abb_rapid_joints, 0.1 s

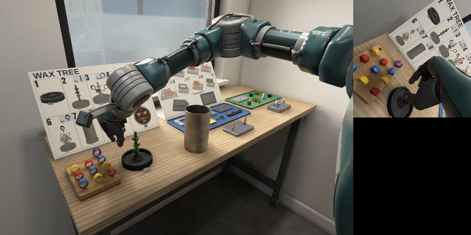R joints 97 19 -109 101 49 -84 89, 579 2 116, 8 -24 -97, 99 -4 9, 8, tips 16 31 124, 16 63 125, 7 43 74, -10 40 65, -22 39 59. Torso joints 680. Camera 142 303 414, 55 -73 -41, -79 -61 2
MoveAbsJ [96.8,19.2,-108.5,101.5,49.2,-83.8,88.8], vmax, fine, tool0;
g_MoveTo 7.7;
Set_thumb [15.5,30.6,124.0];
Set_index [15.6,63.4,125.1];
Set_middle [6.6,43.2,73.8];
Set_ring [-9.9,39.8,64.8];
Set_little [-21.6,38.9,59.2];
Set_torso [679.9];

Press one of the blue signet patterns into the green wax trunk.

MoveAbsJ [93.5,13.1,-105.8,95.5,50.6,-86.6,96.2], vmax, fine, tool0;
g_MoveTo 7.9;
Set_thumb [15.6,30.9,124.0];
Set_index [15.1,63.2,124.9];
Set_middle [6.6,43.3,73.6];
Set_ring [-9.9,40.3,65.2];
Set_little [-21.0,38.8,59.1];
